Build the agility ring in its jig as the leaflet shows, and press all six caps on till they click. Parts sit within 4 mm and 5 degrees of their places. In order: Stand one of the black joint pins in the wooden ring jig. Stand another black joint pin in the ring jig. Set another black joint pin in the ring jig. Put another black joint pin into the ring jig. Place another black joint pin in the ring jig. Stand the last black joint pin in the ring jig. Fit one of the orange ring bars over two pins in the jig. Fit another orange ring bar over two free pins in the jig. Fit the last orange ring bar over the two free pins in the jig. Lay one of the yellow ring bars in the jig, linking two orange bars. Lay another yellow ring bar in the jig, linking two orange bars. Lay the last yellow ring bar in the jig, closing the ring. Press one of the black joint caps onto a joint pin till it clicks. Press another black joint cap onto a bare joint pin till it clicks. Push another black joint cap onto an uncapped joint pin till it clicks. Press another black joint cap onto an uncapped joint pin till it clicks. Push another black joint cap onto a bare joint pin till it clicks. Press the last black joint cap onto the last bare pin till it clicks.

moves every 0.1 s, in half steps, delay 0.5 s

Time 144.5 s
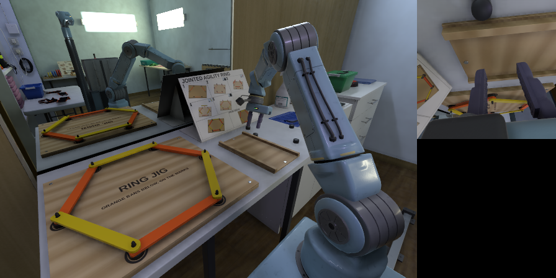C527 R544585452477594476571500429036e552507387

hold
R500500500
hold
R498506499
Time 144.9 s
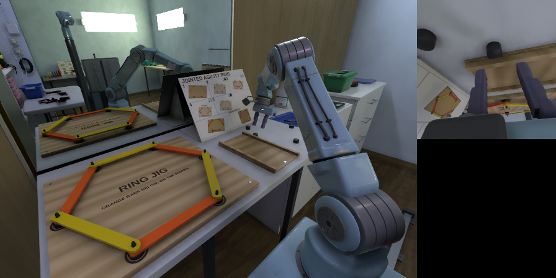C527 R550589460474594478564500423036e555513394

R493514495
R488522493
R488524493
R490526493
R495526496
R500524496
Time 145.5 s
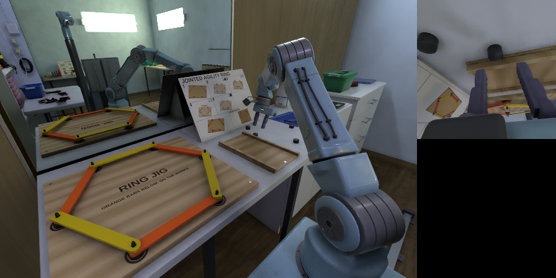C527 R550590459474594478564500423036e555513394

R502520496
R502514496
R501508498
hold
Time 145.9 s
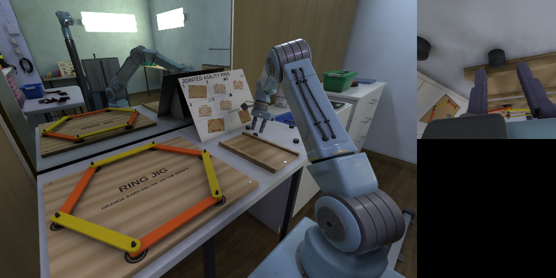C527 R548596458474594478564500423036e553514394

hold
R500500500500500500464
hold
hold
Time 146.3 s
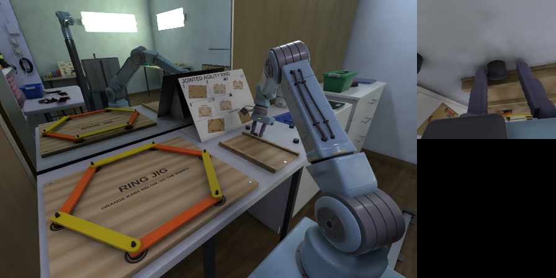C527 R548599457474594478564500423036e553515395

hold
hold
hold
hold
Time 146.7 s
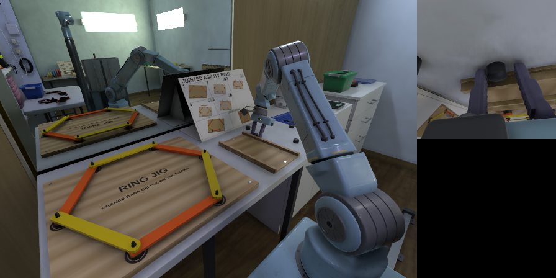C527 R548599457474594478564500423023e553515395

hold
R500492500
R500482500
R503468499
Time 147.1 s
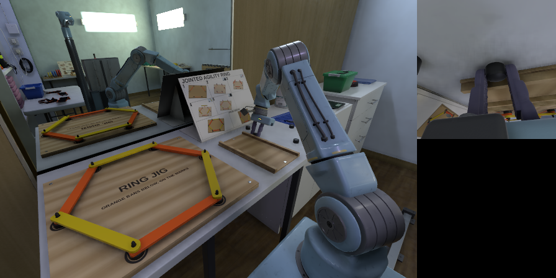C527 R548599457474594478564500423022e553515395

R499460497
R480450491500502500500
R456446481500504500500
R434440470500504500500
R423442465500506500500
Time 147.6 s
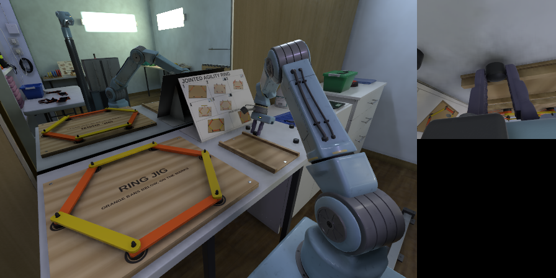C527 R548596457474594478564500423022e553513394

R412452463498508499500
R402466459498510499500
R399480455499512502500
R398490455499512502500
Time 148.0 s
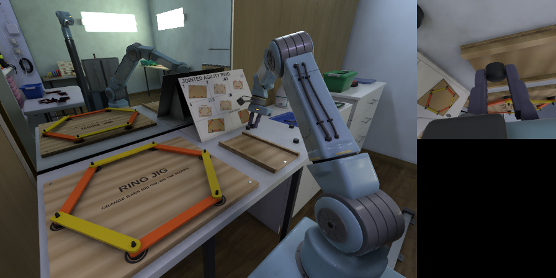C527 R542586454473594479562500422022e552509389

R397494456500510500500
R399496457500510500500
R399494455500512500500
R399496455500512500500
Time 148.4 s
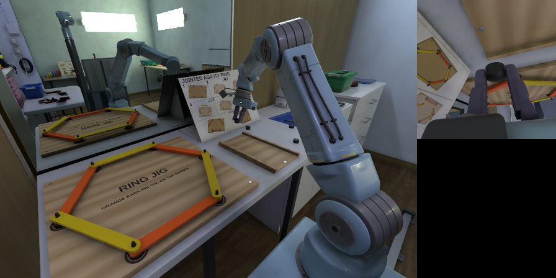C527 R519576444472594481556500417022e542501377

R398498455500510500500
R399498455500510500500
R397498456500512500500
R397500456500512500500
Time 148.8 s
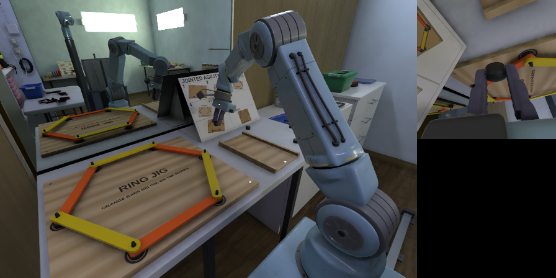C527 R497575435470594483548500412022e533500369

R399500457501510503500
R399502457501510503500
R399504455500512500500
R398504455500512500500
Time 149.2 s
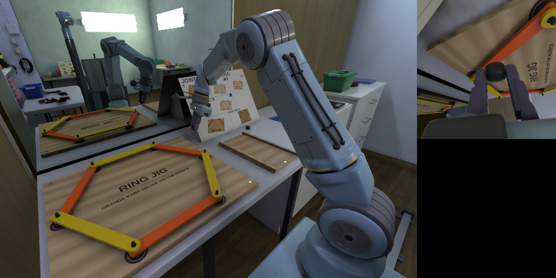C527 R477574426470594485542499409022e527500364

R399504457500510500500
R397504456500510500500
R399506457500512500500
R399508457501512503500
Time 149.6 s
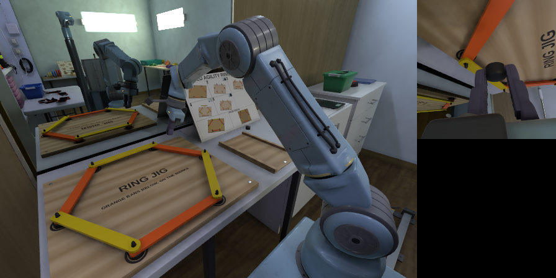C527 R452575415468594488533500406022e514504357

R399512457501510503500
R401514458500510500500
R406516460500508500500
R419518466501506503500
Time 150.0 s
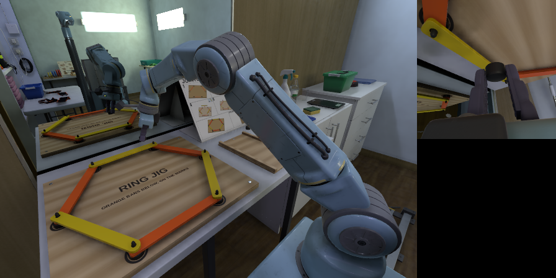C527 R429576406468594491525499403022e502512352

R441514475501506503500
R459510485
R479504493
R494500500500500500500
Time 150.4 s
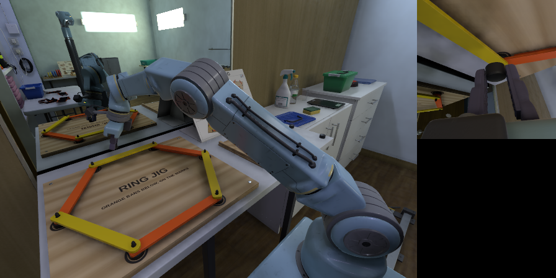C527 R408579396467594494517499402022e490525350

hold
hold
R492510499
R481518499
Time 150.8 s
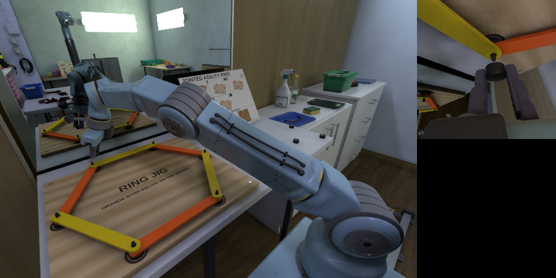C527 R398581392466594495515500401022e485534350

R478522500
R485518500
R492516499
R496516500
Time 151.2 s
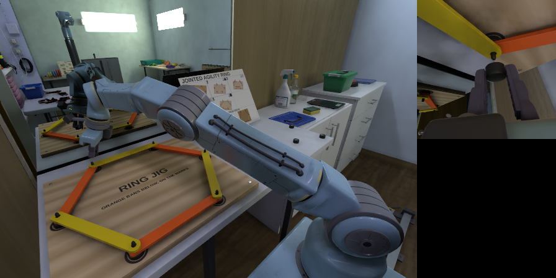C527 R398581392466594495515500401022e484534351

R500518500
R500520500
R500522500
R500522500
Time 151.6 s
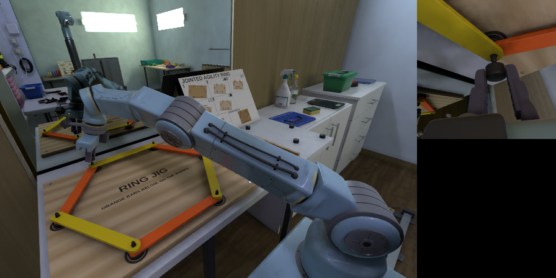C527 R394586392466594495515500401022e482541353

R500522500
hold
R498510499
R500502500
